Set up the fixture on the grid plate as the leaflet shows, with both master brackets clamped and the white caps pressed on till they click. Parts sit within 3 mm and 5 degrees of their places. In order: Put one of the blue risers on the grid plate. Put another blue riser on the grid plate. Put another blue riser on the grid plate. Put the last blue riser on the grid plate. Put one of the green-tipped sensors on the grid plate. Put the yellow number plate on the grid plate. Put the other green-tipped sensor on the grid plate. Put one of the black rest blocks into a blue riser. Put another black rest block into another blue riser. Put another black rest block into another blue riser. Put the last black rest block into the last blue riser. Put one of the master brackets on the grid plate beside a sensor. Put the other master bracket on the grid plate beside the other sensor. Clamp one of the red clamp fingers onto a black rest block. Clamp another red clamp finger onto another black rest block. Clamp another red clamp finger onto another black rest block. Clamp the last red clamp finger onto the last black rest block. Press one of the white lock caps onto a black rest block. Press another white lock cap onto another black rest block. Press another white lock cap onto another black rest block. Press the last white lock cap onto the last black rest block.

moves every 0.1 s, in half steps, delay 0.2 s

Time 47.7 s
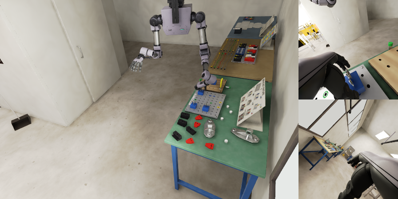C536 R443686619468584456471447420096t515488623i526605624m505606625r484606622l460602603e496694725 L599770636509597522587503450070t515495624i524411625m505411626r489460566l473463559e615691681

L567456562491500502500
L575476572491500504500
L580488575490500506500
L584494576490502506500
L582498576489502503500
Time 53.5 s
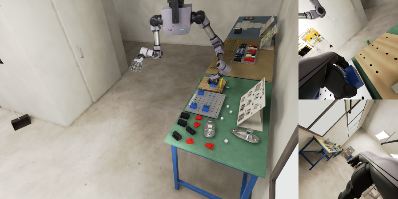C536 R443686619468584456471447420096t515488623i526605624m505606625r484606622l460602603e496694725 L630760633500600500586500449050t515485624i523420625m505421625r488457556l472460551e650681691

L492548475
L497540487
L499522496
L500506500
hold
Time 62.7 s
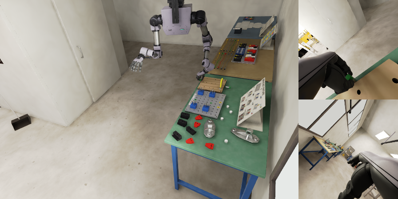C536 R443686619468584456471447420096t515488623i526605624m505606625r484606622l460602603e496694725 L613781698500600500586500449010t515467624i521442625m505442625r489459559l473462554e638678741

L503426488500478500500
L501418471500470500500
L500418451500466500500m500510495r500499499l500499499
L501424430500464500500
L502438418500464502500
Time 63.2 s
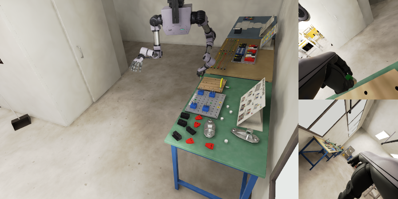C536 R443686619468584456471447420096t515488623i526605624m505606625r484606622l460602603e496694725 L613764695500600500593500462010t515467624i521442625m505442625r488458556l473461552e650669745

L502452410500464502500
L502464402500464502500
L500474399500464502500
L501482395498464500500
L503488398498464500500
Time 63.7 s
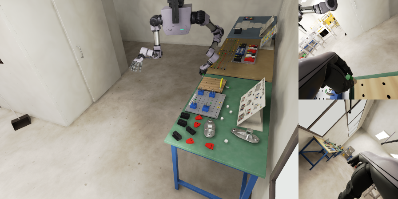C536 R443686619468584456471447420096t515488623i526605624m505606625r484606622l460602603e496694725 L613749673500600500600500494010t515467624i521442625m505442625r488457556l472460551e666661733

L503494398500464500500
L504498394500464500500
L502500393498464500500
L501504397498466500500
L501508395498464500500
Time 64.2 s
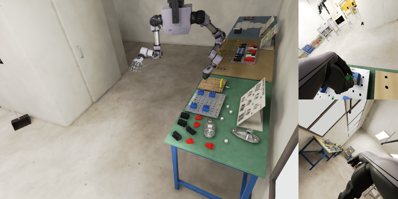C536 R443686619468584456471447420096t515488623i526605624m505606625r484606622l460602603e496694725 L614746645500600501596500528010t515467624i521442625m505442625r488457556l472460551e665668719

L501512395498464500500
L501518397499464498500
L502528402499464498500
L501536403499464498500
L501550412499464498500
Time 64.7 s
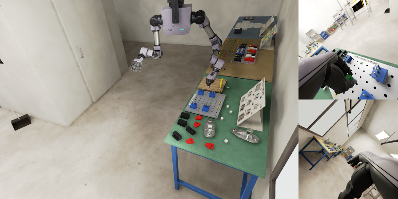C536 R443686619468584456471447420096t515488623i526605624m505606625r484606622l460602603e496694725 L615748617499600500582500557010t515467624i521442625m505442625r488457556l472460551e652681706

L500560424498466500500
L498566448498470500500
L500564467499476498500
L500556484499480498500
L499546494499484498500
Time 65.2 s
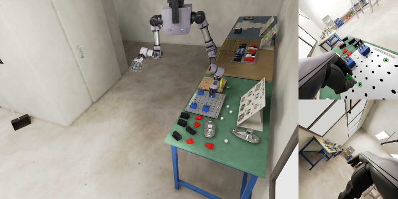C536 R443686619468584456471447420096t515488623i526605624m505606625r484606622l460602603e496694725 L615762595499600500560501580010t515467624i521442625m505442625r488457556l472460551e634689690

L500528500
L498512501500498498500
hold
hold
L500510502499500504500
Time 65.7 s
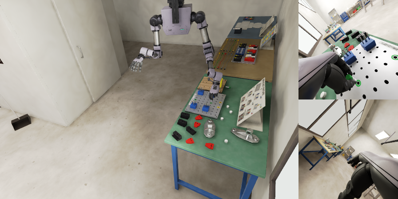C536 R443686619468584456471447420096t515488623i526605624m505606625r484606622l460602603e496694725 L615771593500600500551500586010t515467624i521442625m505442625r488457556l472460551e627690687

L500520500499500506500
L502524500
L500522500
L500522502
L500518500
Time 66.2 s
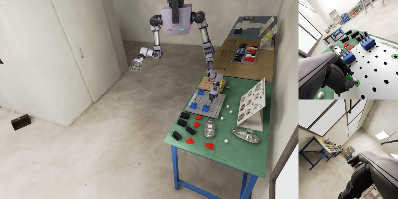C536 R443686619468584456471447420096t515488623i526605624m505606625r484606622l460602603e496694725 L615774593497600499551502586010t515467624i521442625m505442625r488457556l472460551e627690685

L500512500
hold
hold
Lt503481493l500499500
Lt502485495i499508497m500507497
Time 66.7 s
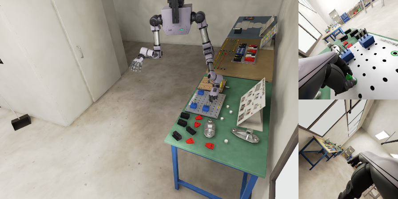C536 R443686619468584456471447420096t515488623i526605624m505606625r484606622l460602603e496694725 L615778593497600499551502586010t515467624i521442625m505443625r488457556l472460551e625690683

Lt501495499i500503499m500502499l500501500
Lt499500500i500499500m500499500l500501500
Lt500501500
Li500499500m500499500
Lt500501500
Lt500503500i500497500m500497500
Lt500507500i501491500m500492500r500501503l500501502
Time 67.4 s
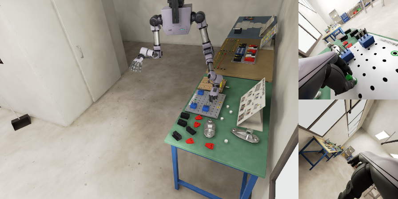C536 R443686619468584456471447420096t515488623i526605624m505606625r484606622l460602603e496694725 L615778593498600499551502586014t515469624i522440626m505440625r488457556l472461551e625690683

Lt500508500i501490500m500490500r500501505l500501504
Lt500505500m500493500r500501505l500501505
Lt500501500r500501506l500501505
Lr500501505l500501504
Lr500501504
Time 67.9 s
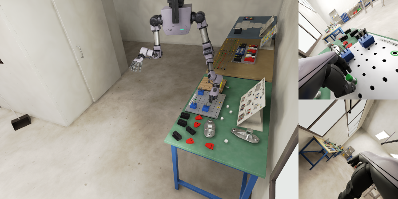C536 R443686619468584456471447420096t515488623i526605624m505606625r484606622l460602603e496694725 L615778593498600499551502586032t515477624i523430626m505431625r488458561l473462556e625690683

Li500501500l500500502
hold
hold
L500480500i500501500
L500456500500498500500t501494499i500504499m500503499l500500499
L503444503500488500500t500499500i500502500m500501500l500501500
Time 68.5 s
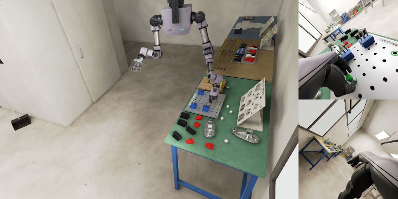C536 R443686619468584456471447420096t515488623i526605624m505606625r484606622l460602603e496694725 L615778593497600499551502586031t515476624i522430626m505430625r489460565l473462560e625690683

L506438508500476500500t500497500i500502500m500501500l500500499
L514436520500468500500t500491498i500505499m500505499r500500498l500500499
L521438530500464500500t500499500i500501500m500501500r500500501l500499500
L531444543500460500500t500503500i500498500l500500501
L537454552500460500500
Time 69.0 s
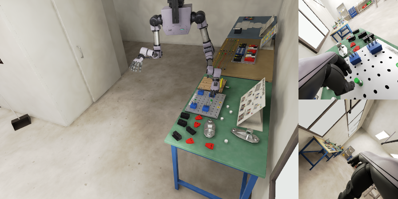C536 R443686619468584456471447420096t515488623i526605624m505606625r484606622l460602603e496694725 L617762596498600499534502594019t515469623i522436625m505434624r489460565l473463558e630690694

L541466560500460500500t500503501
L543476560500460498500
L544484562500462498500
L546488565502462500500
L547494567502460500500
